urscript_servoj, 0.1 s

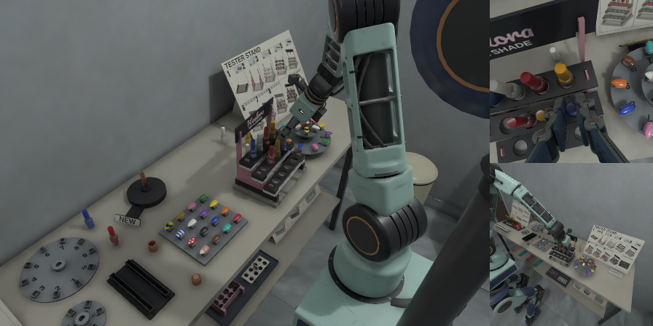R joints 20 22 -34 119 57 40 -99, 421 -309 151, 45 1 -90, 7 -100 2, 13. Torso joints 313. Base. Camera -22 472 796, 46 -60 -65, -79 -61 0
servoj([0.3575, 0.3868, -0.5913, 2.0703, 0.9967, 0.6989, -1.7360])
rq_move(231)
set_torso([0.313])
set_base([0.000, 0.000, 0.0000])

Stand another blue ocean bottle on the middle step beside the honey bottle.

servoj([0.3600, 0.3897, -0.5885, 2.0717, 1.0016, 0.6960, -1.7411])
rq_move(240)
